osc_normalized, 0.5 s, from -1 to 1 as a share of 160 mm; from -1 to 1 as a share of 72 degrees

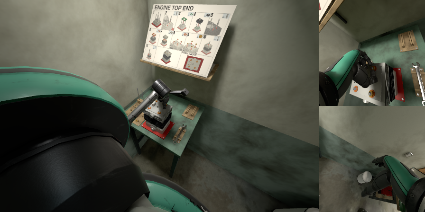R 378 -440 493, 0 0 -100, 100 0 0, 96, tips 15 -12 123, 21 106 124, 4 106 125, -13 107 122, -28 104 102. L 417 343 188, 0 0 -100, -79 -61 0, 9, tips 18 -30 106, 18 -64 108, 6 -44 74, -10 -40 66, -22 -39 59. Base. Head 43 45. Camera 64 55 640, 51 48 -71, 68 -73 -1

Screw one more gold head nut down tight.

[0.000, 0.000, 0.000, 0.000, 0.000, 0.000, -1.00, 0.000, 0.000, 0.000, 0.000, 0.000, 0.000, 0.000, 0.000, 0.000, 0.000, 0.000, 0.000, 0.000, 0.000, 0.000, -0.002, -0.002, 0.002, -0.001, -0.004, 0.008, 0.92, 0.000, 0.011, -0.007, -0.001, 0.010, -0.006, 0.000, 0.000, 0.000, 0.000, 0.000, 0.000, 0.000, 0.000, 0.000, 0.000, 0.000, 0.000, 0.000, 0.000]
